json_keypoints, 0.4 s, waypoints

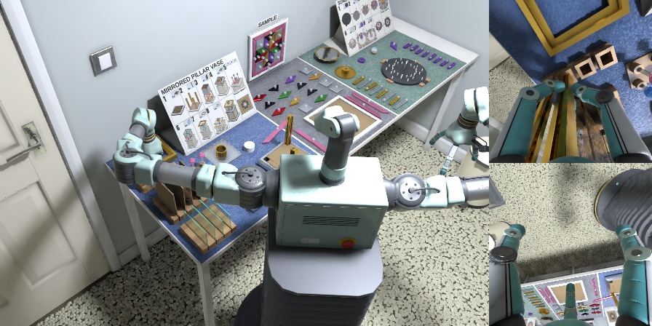R 304 -450 255, 0 0 -100, 0 100 0, 142, tips 0 -82 147, 71 41 147, -71 41 147. L 384 601 63, 0 0 -100, 71 -70 0, 17, tips 0 10 147, 17 -9 147, -18 -10 147. Base. Camera -768 202 1329, 68 3 -73, 5 -100 1
{"right": {"points": [303.8, -450.1, 375.2, 303.6, -531.2, 255.2, 303.6, -369.1, 255.1], "thumb": [0.0, -81.9, 146.7], "index": [70.7, 40.8, 146.7], "middle": [-70.7, 40.8, 146.7]}, "left": {"points": [384.0, 601.1, 182.8, 397.2, 588.2, 62.8, 371.0, 613.9, 62.8], "thumb": [0.0, 9.6, 147.1], "index": [16.8, -9.3, 146.8], "middle": [-17.7, -9.9, 146.8]}, "base": [0.0, 0.0, 0.000]}

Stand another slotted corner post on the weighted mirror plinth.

{"right": {"points": [303.7, -450.4, 375.1, 303.6, -531.5, 255.1, 303.6, -369.4, 255.0], "thumb": [0.0, -81.8, 146.7], "middle": [-70.7, 40.8, 146.8]}, "left": {"points": [383.3, 600.7, 193.0, 390.2, 593.9, 72.9, 376.1, 608.1, 73.0], "thumb": [0.0, -3.0, 140.1], "index": [1.6, -0.4, 139.2], "middle": [-2.2, -1.8, 139.3]}, "base": [0.2, 0.0, 0.000]}
